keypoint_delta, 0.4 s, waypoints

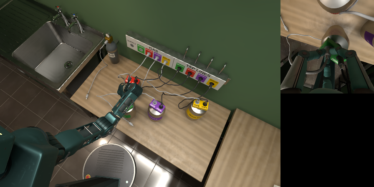R -138 1055 433, -19 98 -5, 68 9 -72, 11, tips 0 -12 149, 14 8 150, -11 7 150. Base. Camera 1293, -2 91 41, 100 2 0

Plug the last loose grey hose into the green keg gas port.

R501500501498500503504501497t500498500i501500500m499500500 B500500500
